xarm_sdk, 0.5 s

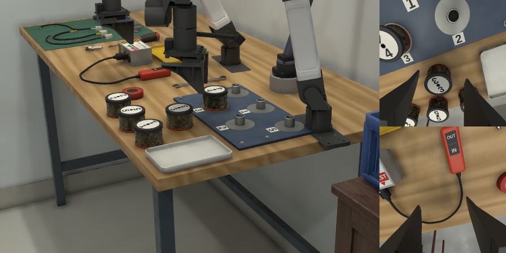R 400 -296 127, 1 2 -100, -4 100 2, 75. L 316 176 113, 3 0 -100, 44 90 1, 75. Camera 786 1589 626, -27 -88 -39, -95 31 -3
right.set_servo_cartesian([399.8, -296.2, 126.8, 178.9, 0.9, -177.9])
right.set_gripper_position(850)
left.set_servo_cartesian([316.4, 175.9, 113.1, 179.5, 1.4, 154.2])
left.set_gripper_position(850)

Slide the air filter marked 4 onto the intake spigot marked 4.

left.set_servo_cartesian([265.8, 101.3, 102.9, 179.2, 0.4, 136.8])
